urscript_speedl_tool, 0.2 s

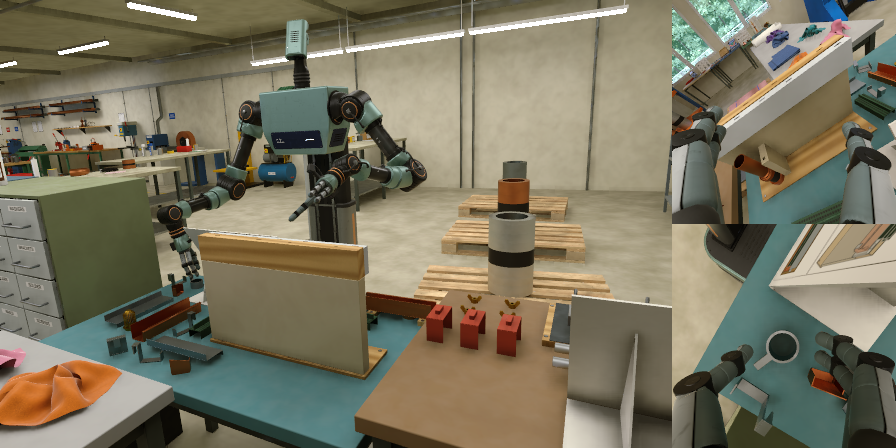R -581 542 1661, 27 96 4, 11 1 -99, 69, tips 0 -43 145, 12 42 147, -12 42 147. L -109 248 1277, -57 39 -72, -52 52 68, 126, tips 0 75 145, 12 -74 147, -12 -74 147. Base. Camera 614, -1 23 97, 100 6 0

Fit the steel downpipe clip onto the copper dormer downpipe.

speedl(in_tool([0.002, -0.003, 0.001, 0.00, 0.00, 0.00]), a=5) # right
rq_move(115) # right
set_thumb([0.000, 0.000, 0.000]) # right
set_index([0.000, 0.000, 0.000]) # right
set_middle([0.000, 0.000, 0.000]) # right
speedl(in_tool([0.000, 0.000, 0.000, 0.00, 0.00, 0.00]), a=5) # left
rq_move(0) # left
set_thumb([0.000, 0.000, 0.000]) # left
set_index([0.000, 0.000, 0.000]) # left
set_middle([0.000, 0.000, 0.000]) # left
set_base([0.000, 0.000, 0.00])
